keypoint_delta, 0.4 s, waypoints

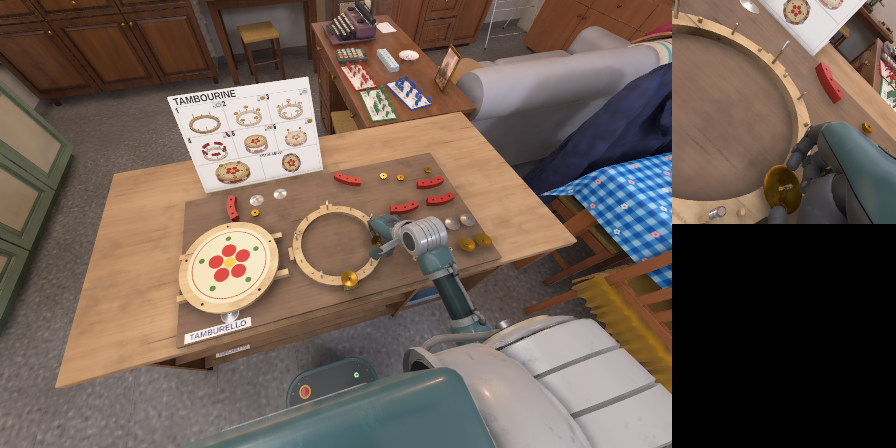R 124 652 349, 0 100 0, -43 0 90, 23, tips 16 20 107, 17 73 108, 6 43 67, -10 41 60, -21 41 54. Base. Camera 680, 0 84 54, 100 0 0

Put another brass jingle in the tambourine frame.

R500493500503499493496499507t499494502i499507501m500500503r500500502l500500502 B500500500
